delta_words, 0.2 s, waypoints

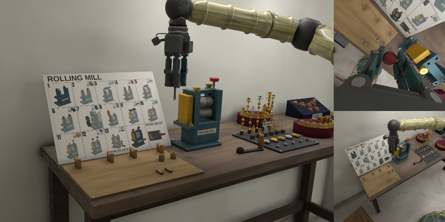R 34 146 1117, 0 100 0, 48 0 88, 33. Base. Camera 400, 1 22 98, 100 -4 0

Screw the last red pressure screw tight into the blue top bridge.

R right 22 up 19 away 43 ccw 6 close 10 B500500500
